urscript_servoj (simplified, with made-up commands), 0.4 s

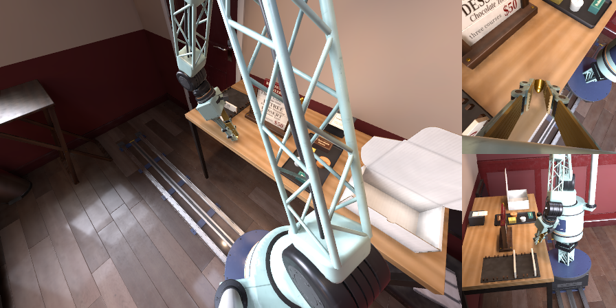R joints -24 38 115 -28 52 154, 609 122 881, -16 -47 -87, -95 31 0, 25. Torso joints 55. Base. Camera 53 201 1475, 59 -7 -81, -12 -99 0
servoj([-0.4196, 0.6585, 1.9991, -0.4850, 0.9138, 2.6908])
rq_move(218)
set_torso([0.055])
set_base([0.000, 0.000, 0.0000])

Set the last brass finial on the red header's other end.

servoj([-0.4197, 0.6453, 1.9967, -0.4797, 0.9275, 2.6821])
rq_move(255)
set_base([0.000, 0.000, 0.0001])
